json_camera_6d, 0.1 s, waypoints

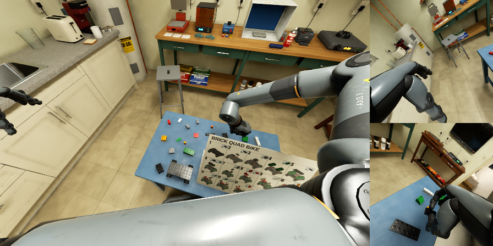R 298 57 699, 1 57 82, 100 6 -5, 3, tips 16 31 107, 25 57 109, 6 45 64, -14 42 57. L -516 -26 393, 0 57 82, 12 81 -57, 96, tips 17 13 122, 29 -106 123, 6 -107 125, -18 -107 121. Base. Head -7 55. Camera 718, 0 -58 -81
{"right": {"position": [0.298, 0.057, 0.699], "rotation": [0.073, -0.821, 0.566, 0.997, 0.056, -0.047], "gripper": 0.003, "thumb": [0.016, 0.031, 0.107], "index": [0.025, 0.057, 0.109], "middle": [0.006, 0.045, 0.064], "ring": [-0.014, 0.042, 0.057]}, "left": {"position": [-0.516, -0.026, 0.393], "rotation": [0.992, -0.101, 0.073, 0.124, 0.814, -0.567], "gripper": 0.096, "thumb": [0.017, 0.013, 0.122], "index": [0.029, -0.106, 0.123], "middle": [0.006, -0.107, 0.125], "ring": [-0.018, -0.107, 0.121]}, "base": [0.000, 0.000, 0.000], "head": [-0.127, 0.953]}

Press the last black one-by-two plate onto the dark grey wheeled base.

{"right": {"position": [0.228, 0.048, 0.705], "rotation": [-0.085, -0.821, 0.565, 0.996, -0.070, 0.049], "gripper": 0.000, "thumb": [0.018, 0.041, 0.103], "index": [0.024, 0.047, 0.103], "middle": [0.006, 0.045, 0.064], "ring": [-0.013, 0.042, 0.057]}, "left": {"position": [-0.516, -0.026, 0.393], "rotation": [0.992, -0.104, 0.073, 0.127, 0.808, -0.576], "gripper": 0.096, "thumb": [0.017, 0.013, 0.122], "index": [0.029, -0.106, 0.123], "middle": [0.006, -0.107, 0.125], "ring": [-0.018, -0.107, 0.121]}, "base": [0.000, 0.000, 0.000], "head": [-0.127, 0.953]}
